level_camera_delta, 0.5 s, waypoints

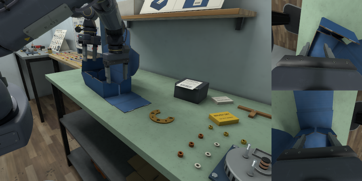R -86 228 703, 0 100 0, -78 0 -63, 79. L -242 162 835, -8 99 -11, 57 14 81, 50. Base. Camera 315, 0 38 93, 100 0 0

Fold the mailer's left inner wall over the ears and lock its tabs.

R500508499500500500501 L464474599461425500500 B500500500
